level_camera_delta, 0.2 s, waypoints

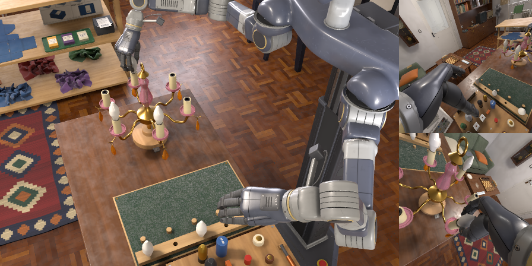R -251 981 1313, 1 100 3, -45 3 -89, 25, tips 12 26 123, 24 66 124, 6 67 124, -10 40 63, -21 40 57. L 112 785 540, -13 91 40, 98 16 -6, 96, tips 15 12 123, 21 -106 124, 4 -106 125, -13 -107 122, -28 -104 102. Base. Camera 1217, 0 72 70, 100 0 0

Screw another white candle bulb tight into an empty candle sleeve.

R500499500500545502485t506521494i499490497m500489496r500500497l500500498 L500500499500500500500 B500500500
